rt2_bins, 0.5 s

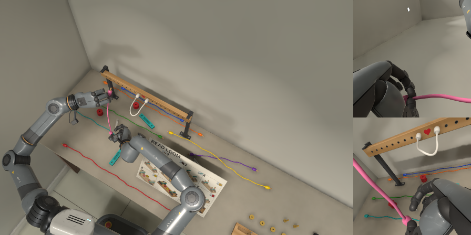R 528 179 215, -7 83 -55, 95 -12 -30, 7, tips 17 30 108, 25 62 109, 6 44 75, -13 40 67. L 591 184 486, 86 -45 -26, 16 71 -69, 0, tips 17 -38 107, 24 -51 108, 6 -45 63, -14 -43 56. Base. Camera 137 -252 1465, 44 13 -89, 40 -91 7

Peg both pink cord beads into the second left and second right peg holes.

0 128 139 127 128 128 129 237 128 128 128 128 128 128 128 128 128 128 128 128 128 128 128 128 128 128 254 128 128 128 128 128 128 128 128 128 128 128 128 128 128 128
